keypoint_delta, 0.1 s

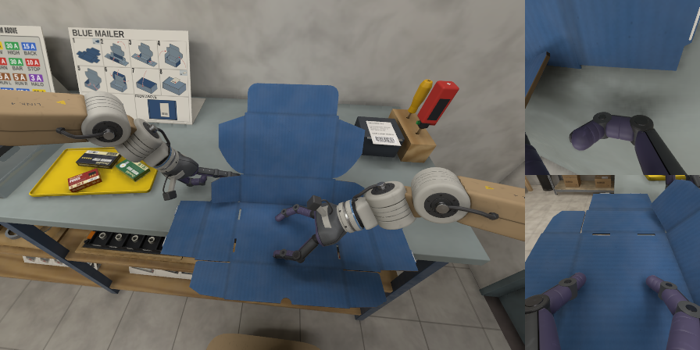R 40 476 251, -80 59 5, 9 3 100, 75, tips 0 -41 146, 0 50 147. L -161 497 418, 37 90 25, -93 35 9, 70, tips 0 -24 95, 0 -110 122. Base. Head 6 47. Camera 1344, 0 73 68, 100 0 0

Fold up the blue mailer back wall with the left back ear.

R501506502500500491503506504t500500500i500506500 L478495494470497512484514510t500500500i500499499 B500500500 E500500
